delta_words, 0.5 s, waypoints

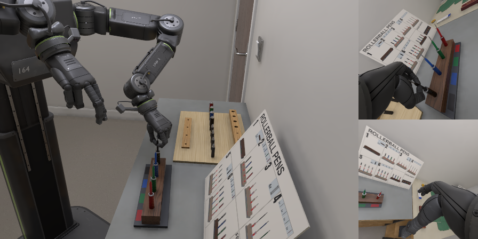R -188 267 542, 0 100 0, 81 0 -58, 81, tips 13 -11 103, 20 89 104, 5 90 105, -9 34 56, -18 32 52. L -54 511 788, 5 100 -4, -75 6 66, 0, tips 14 -31 90, 16 -44 92, 5 -38 52, -8 -36 47, -18 -35 43. Base. Camera 616, 1 46 89, 100 -2 0

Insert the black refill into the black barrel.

R right 0 close 32t500521501i500477501m500479500r500500499l501500499 L up 6 away 1 open 2t500503500i500497500m500500501r500501500l500500500 B500500500
